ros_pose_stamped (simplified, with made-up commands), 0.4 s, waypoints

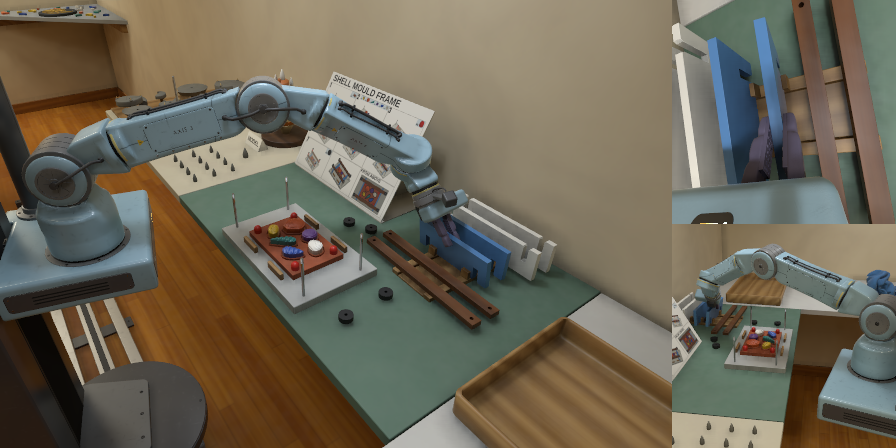R 782 -267 75, 23 -60 -76, -97 -22 -11, 11. Base. Camera 265 -962 657, 29 78 -55, 94 -35 0
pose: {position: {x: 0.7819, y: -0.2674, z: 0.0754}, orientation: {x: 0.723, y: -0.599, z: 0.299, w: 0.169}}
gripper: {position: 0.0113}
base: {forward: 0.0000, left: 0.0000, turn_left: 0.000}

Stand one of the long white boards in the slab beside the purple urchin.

pose: {position: {x: 0.7582, y: -0.2735, z: 0.0754}, orientation: {x: 0.723, y: -0.600, z: 0.295, w: 0.173}}
gripper: {position: 0.0000}
base: {forward: -0.0001, left: 0.0005, turn_left: 0.000}
